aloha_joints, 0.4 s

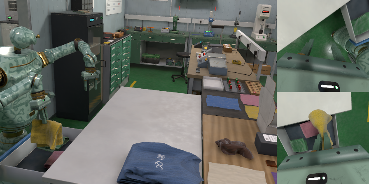R joints 76 65 -54 134 125 -131 -72, 423 -289 977, 24 -6 -97, 1 -100 7, 8. L joints 130 55 -117 117 -106 96 -17, 450 258 976, 1 0 -100, -71 -71 -1, 60. Torso joints 263. Base. Camera 1112 -1409 1599, -18 92 -34, 98 21 5
[2.264, 0.956, -2.045, 2.045, -1.855, 1.672, -0.290, 0.55, 1.333, 1.141, -0.937, 2.338, 2.181, -2.279, -1.254, 0.08, 0.263, 0.000, 0.000, 0.000]

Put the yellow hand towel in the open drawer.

[2.148, 0.948, -1.970, 1.994, -1.900, 1.712, -0.326, 0.55, 1.162, 1.115, -0.929, 2.300, 1.992, -2.191, -1.349, 0.04, 0.300, 0.000, 0.000, 0.000]
